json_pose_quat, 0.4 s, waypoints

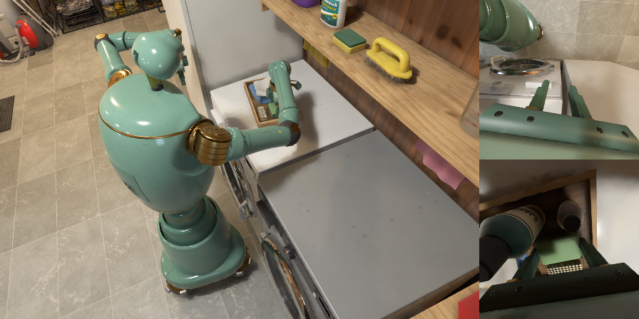R 551 -94 893, -4 10 -99, -58 -81 -6, 74. L 378 327 975, 0 0 -100, 56 83 0, 39. Base. Camera -267 -780 1831, 41 50 -77, 68 -72 -10
{"right": {"position": [0.551, -0.094, 0.893], "rotation": [0.044, -0.951, 0.304, 0.034], "gripper": 0.074}, "left": {"position": [0.378, 0.327, 0.975], "rotation": [0.002, -0.293, -0.956, -0.001], "gripper": 0.039}, "base": [0.000, 0.000, 0.000]}

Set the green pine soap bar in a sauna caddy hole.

{"right": {"position": [0.550, -0.091, 0.881], "rotation": [0.004, -0.953, 0.304, 0.005], "gripper": 0.064}}
